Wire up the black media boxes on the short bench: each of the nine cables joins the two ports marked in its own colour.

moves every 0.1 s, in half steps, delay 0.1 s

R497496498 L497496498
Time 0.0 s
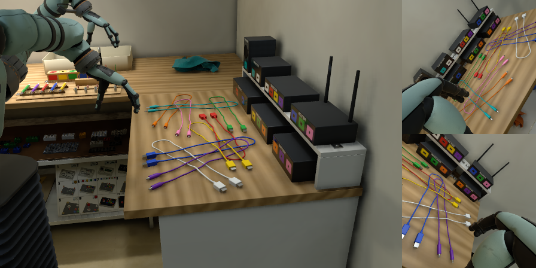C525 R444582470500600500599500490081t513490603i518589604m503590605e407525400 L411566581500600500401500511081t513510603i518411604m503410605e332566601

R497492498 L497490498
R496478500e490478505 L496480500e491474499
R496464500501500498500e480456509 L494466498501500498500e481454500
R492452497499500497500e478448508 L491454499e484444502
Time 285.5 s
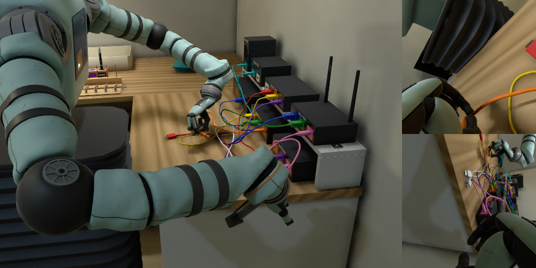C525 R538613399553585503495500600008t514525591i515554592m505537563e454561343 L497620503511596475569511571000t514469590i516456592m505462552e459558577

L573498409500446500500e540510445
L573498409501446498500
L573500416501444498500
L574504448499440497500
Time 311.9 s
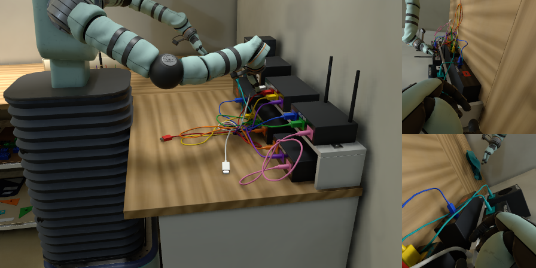C525 R544602554528595512490490599018t514518591i514561592m506537562e474565488 L504602672560579514478500598008t514475590i515446592m506463562e410536704

hold
hold
Rt500505500i500495500
hold
Ri500495500
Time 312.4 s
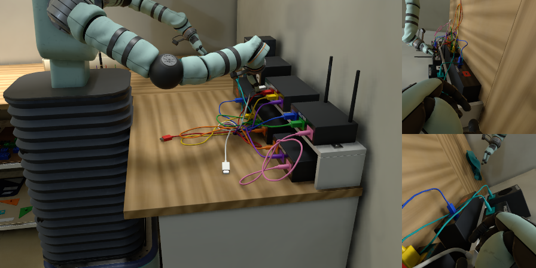C525 R543602554528595512490490599015t514520591i514558592m506537562e474565488 L504602672560579514478500598008t514475590i515446592m506463562e410536704

Ri500495500
Rt500501500i500495500
Rt501502500i501495500
Rt501503500i501495500
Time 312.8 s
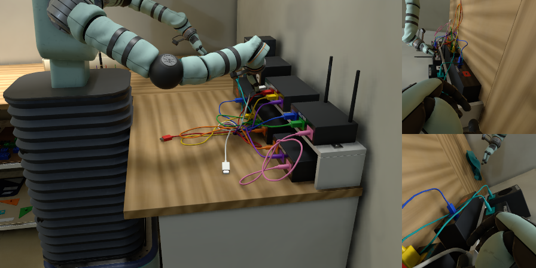C525 R543602554528595512490490599008t514524591i515552592m506537562e474565488 L504602672560579514478500598008t514475590i515446592m506463562e410536704

Rt500503500i500495500
Rt500499500i501495500
Ri501495499
Rt500498499i501495499
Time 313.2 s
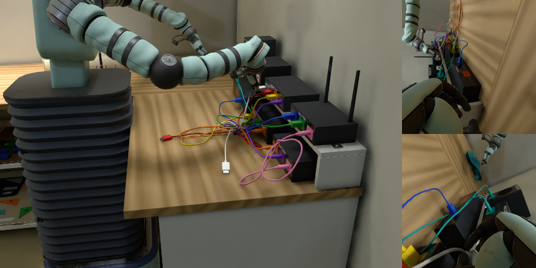C525 R543602554528595513490490599004t515525591i516546592m506537562e474565488 L504602672560579514478500598008t514475590i515446592m506463562e410536704

Ri501495499
hold
Ri500498500
Rt500505499i500498499
Rt500502500i499501500
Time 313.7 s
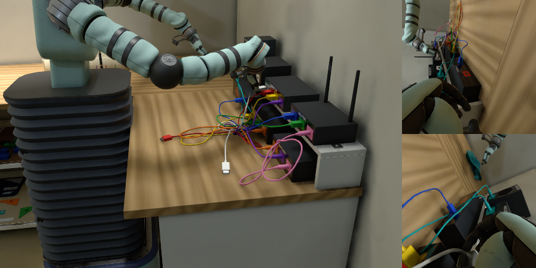C525 R543602554528595513490490599003t515523590i517541591m506537562e474565488 L504602672560579514478500598008t514475590i515446592m506463562e410536704

Ri500499499
Rt500505498i501494496m500500499
Rt501510496i503489493m500500497
Rt501514494i503487491
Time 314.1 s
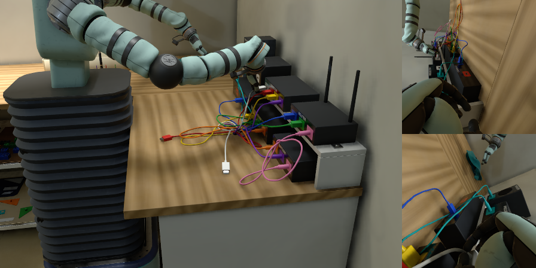C525 R543602554528595513490490599000t515526590i517540590m506537562e474565488 L504602672560579514478500598008t514475590i515446592m506463562e410536704

Rt501514493i503487490m500500497
Rt501513494i503489491m500500497
Rt500509497i502492495
Rt500507498i501494496m500500497
Rt500507497
R497496501t500508497m500500498
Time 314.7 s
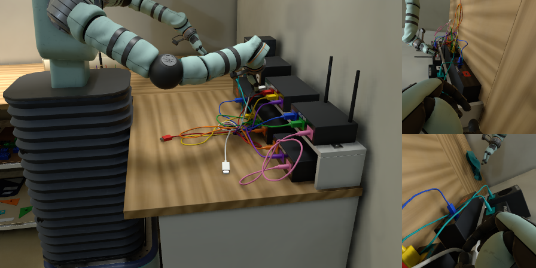C525 R543602554528595513490490599000t515526591i517539591m506537556e474565488 L504602672560579514478500598008t514475590i515446592m506463562e410536704

R498492503m500500498
R501490506
R505492503t500509496i501493494m500501498
R511494502t501510495i502492493
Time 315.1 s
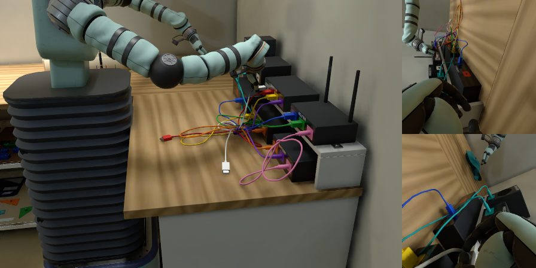C525 R543601554528595512490490599000t515526591i517539591m506537554e474565488 L504602672560579514478500598008t514475590i515446592m506463562e410536704

R515496503t501512495i502491493
R516496501t500513494i502489492
Rt500514494i503488491
Rt500515493i503487490
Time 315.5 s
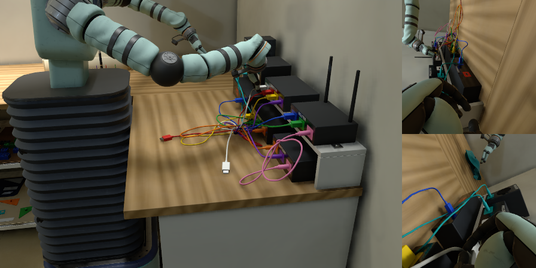C525 R545601555528595512490490599000t516526590i517539591m506538553e475564490 L503602672560579514478500598008t514475590i515446592m506463562e410536704

R503496499
R503496499
hold
R503496499
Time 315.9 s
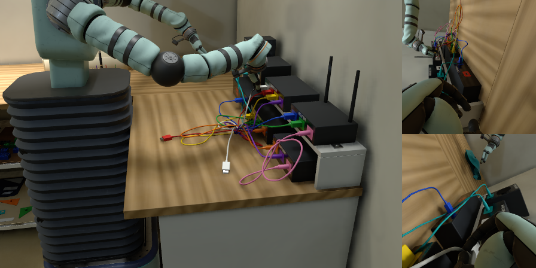C525 R545601555528595512490490599000t516526590i517539591m506538553e475564490 L504602672560579514478500598008t514475590i515446592m506463562e410536704

hold
hold
R504496500
R507496500
R512496500
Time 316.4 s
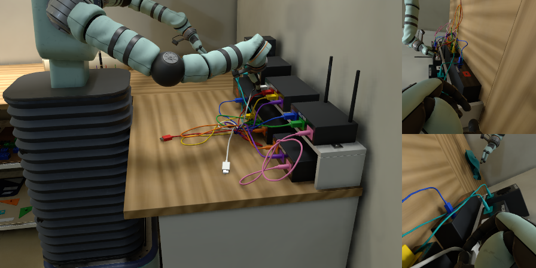C525 R545601555528595512490490599000t516526590i517539591m506538553e475564490 L504602672560579514478500598008t514475590i515446592m506463562e410536704

hold
R513498499
R511498498
R506496499
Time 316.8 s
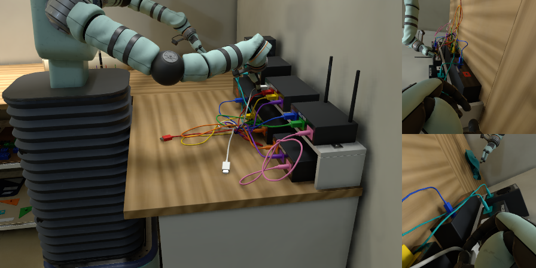C525 R545601555528595512490490599000t516527590i517539591m506538553e476564491 L503602672560579514478500598008t514475590i515446592m506463562e410537704

R503498499
R500498500
hold
R503498499
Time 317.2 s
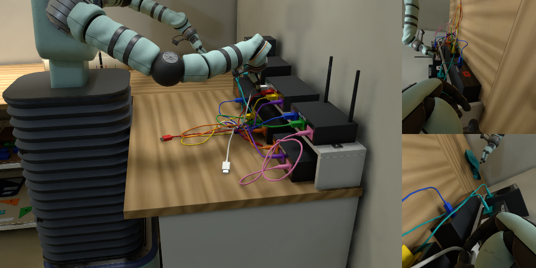C525 R545601555528595512491490599000t516527590i517539591m506538553e475564490 L504602672560579514478500598008t514475590i515446592m506463562e410537704

hold
Ri503488490
Rt500511495i502494494m500500502
Rt499504498i499505499m500499504
Rt498499500i498513501m500498507
Rt498498501i498514502m499499507
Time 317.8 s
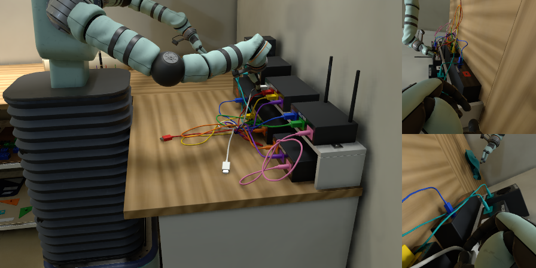C525 R545601555528595512490490599000t516527590i516541590m506538555e475564490 L504602672560579514478500598008t514475590i515446592m506463562e410536704

Rt498497501i498511501
Ri499505501m500500502
Ri500501500m500500502
Ri500499500
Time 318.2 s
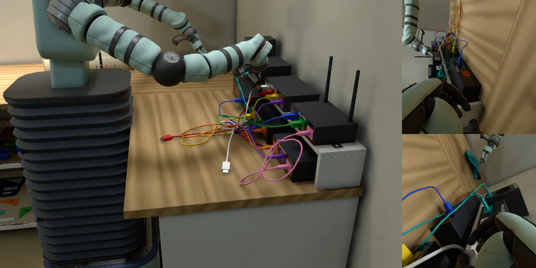C525 R545601555528595512490490599009t515524590i515555592m505536561e475564490 L504602672560579514478500598008t514475590i515446592m506463562e410536704

hold
R496492500
R476472497t498501501
R453454489
R433462464500508500500t500501500
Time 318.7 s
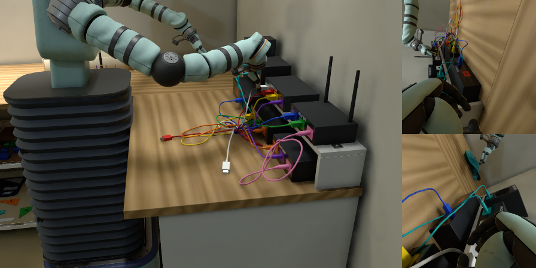C525 R543599555528595512490490599009t514524591i515554592m505536563e475563488 L504602672560579514478500598008t514475590i515446592m506463562e410536704

R423480434502516501500
R438498408502524501500t501500499
R463512388502530501500
R475518379502532501500
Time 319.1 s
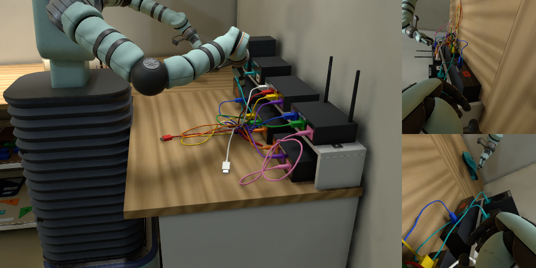C525 R530594542530595509502490599008t514525591i515554592m505536563e463563468 L504602672560579514478500598008t514475590i515446592m506463562e410536704

R480518380499534502500
R481516381499534502500
R480516383500534500500e427488451
R480516383500534500500e427488458
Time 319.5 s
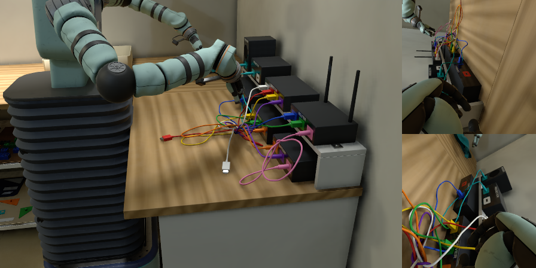C525 R526598515531595502527489596008t514525590i515554592m505536563e447561453 L504602672560579514478500598008t514475590i515446592m506463562e410536704

R480516380500534500500
R481516381497534501500
R480518383497536501500
R481524385500534500500
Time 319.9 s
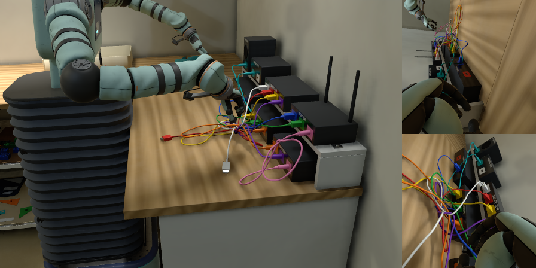C525 R522602489530595494551489585008t514525590i515554592m505536563e432556444 L504602672560579514478500598008t514475590i515446592m506463562e410536704

R483534394500532500500
R486556422498524499500
R491574454498514499500
R496570481
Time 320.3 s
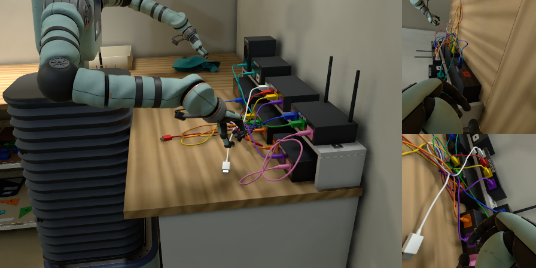C525 R519611466528595488569489572008t514525590i515554592m505536563e422556441 L504602672560579514478500598008t514475590i515446592m506463562e410536704

R498552496
R499524502
hold
hold
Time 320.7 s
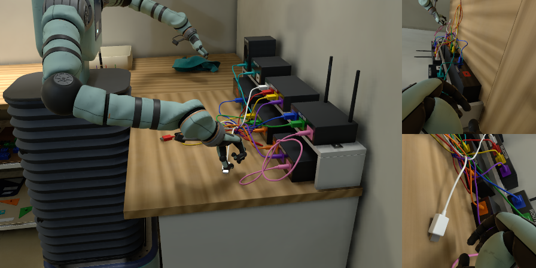C525 R519623464528595487571489570008t514525590i515554592m505536563e422564444 L504602672560579514478500598008t514475590i515446592m506463562e410536704

R497498501
hold
R499480502
R500448500
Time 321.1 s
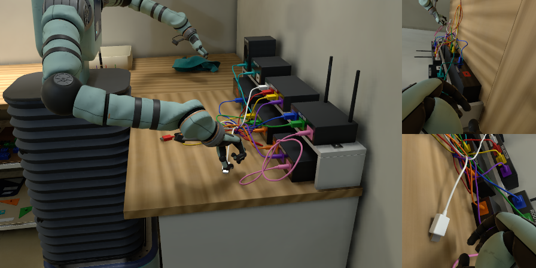C525 R519623464528595486571489570008t514525590i515554592m505536563e422564444 L504602672560579514478500598008t514475590i515446592m506463562e410536704

R498422503502508501500
R495408511505522503500e496438476
R491422521507536507500e496450483
R491452530510550506500e499482494
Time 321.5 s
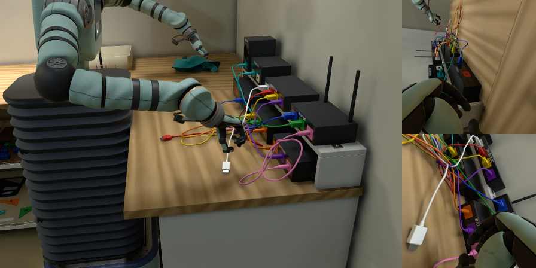C525 R519609465526596485576489564008t514525590i515554592m505536563e421553440 L504602672560579514478500598008t514475590i515446592m506463562e410536704

R489478531513558506500e498520506
R489494531516560505500
R489504531515562503500
R489514531514562500500
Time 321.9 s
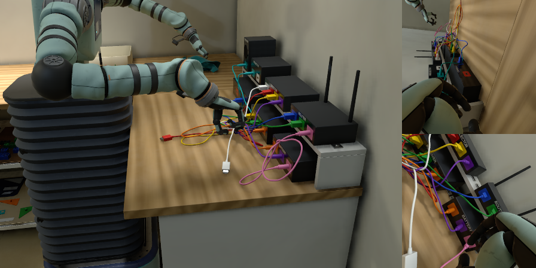C525 R516603471515598485596490528008t514525590i515554592m505536563e421555441 L504602672560579514478500598008t514475590i515446592m506463562e410536704

R492534528513550499500
R494562520509534501500
R496568509504518500500
R496556502
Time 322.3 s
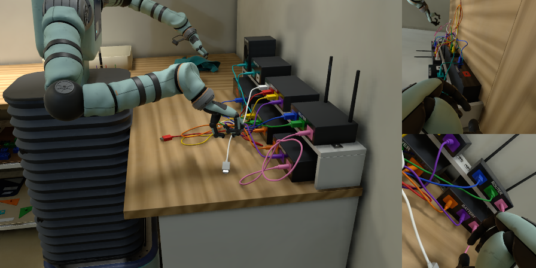C525 R514611477509599490599490490008t514525590i515554592m505536563e422570448 L504602672560579514478500598008t514475590i515446592m506463562e410536704

R496536500
hold
hold
hold
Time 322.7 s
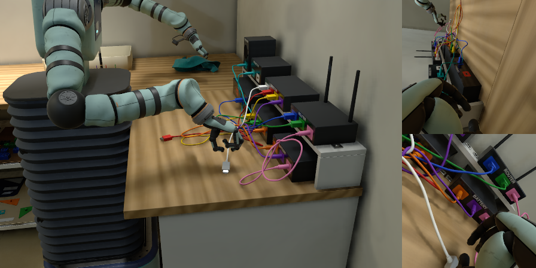C525 R514620477509599490599489487008t514525590i515554592m505536563e421575451 L504602672560579514478500598008t514475590i515446592m506463562e410536704

R500516500500502500500
R500532500
R500532500
R499528502
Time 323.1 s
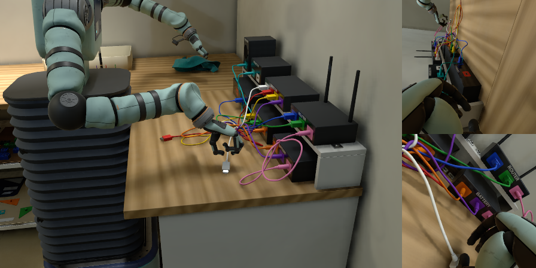C525 R514624478509599490599490487008t514525590i515554592m505536563e420577452 L504602672560579514478500598008t514475590i515446592m506463562e410536704

R497522501
R497514501
R498506499
hold
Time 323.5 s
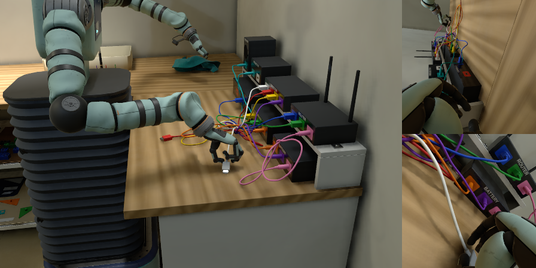C525 R514629478509599490599490487008t514525590i515554592m505536563e420579454 L504602672560579514478500598008t514475590i515446592m506463562e410536704

hold
hold
hold
Rt501504500i501495500
hold
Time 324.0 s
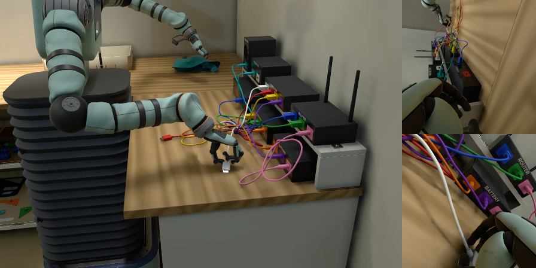C525 R514629478509599490599490487008t514525590i515554592m505536563e420579454 L504602672560579514478500598008t514475590i515446592m506463562e410536704

Rt500504500i500495500
Ri500495500
Ri501495500
Rt500502500i501495500
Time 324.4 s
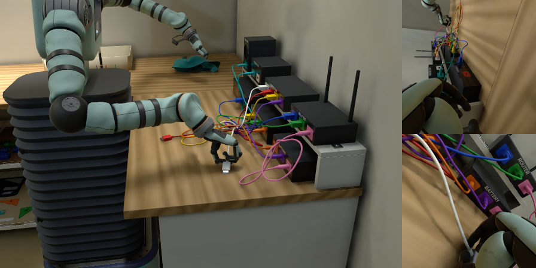C525 R514629478509599490599490487000t515529590i515548592m505536563e420579454 L504602672560579514478500598008t514475590i515446592m506463562e410536704

Rt500503500i500495499
Rt500499500i500499499
Rt501504498i501495497m500500499
Rt501509495i502491494m500500497
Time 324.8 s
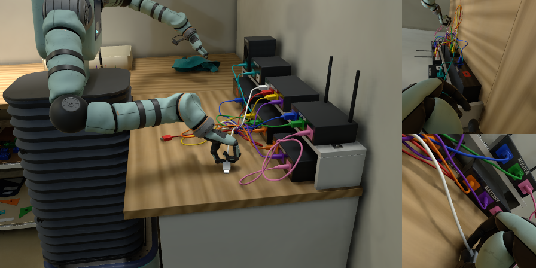C525 R514629478509599490599489487000t514529591i516545592m505536563e420579454 L504602672560579514478500598008t514475590i515446592m506463562e410536704

Rt502513493i503488492
Ri502489493m500500497
R498496499t501508497i501494497m500500497
R498492499t501505498i501496498
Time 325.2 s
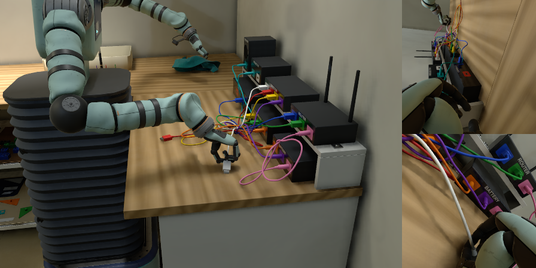C525 R514629478509599490599490487000t515533589i517541590m505536559e420579454 L504602672560579514478500598008t514475590i515446592m506463562e410536704

R498486499i501495498m500500497
R497478501t500506497
R497472501m500500497
R498468499t501506497
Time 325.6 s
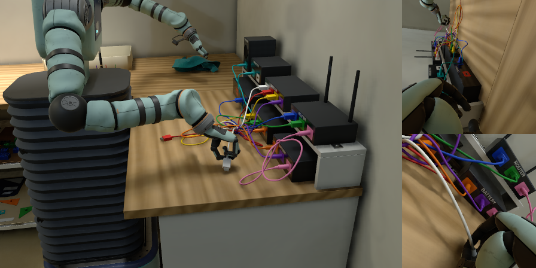C525 R514626478509599490599489487000t514533590i516541591m505536556e420578453 L504602672560579514478500598008t514475590i515446592m506463562e410536704

R500470500
Rm500501499
R498494499m500501499
hold
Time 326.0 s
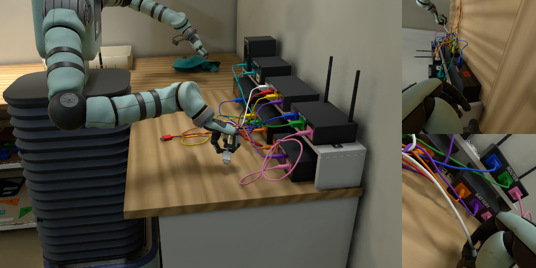C525 R514622478509599490599489487000t514533590i516541591m505537554e421577452 L504602672560579514478500598008t514475590i515446592m506463562e410536704

Rm500501499
R497508501
R499528502
R501540503
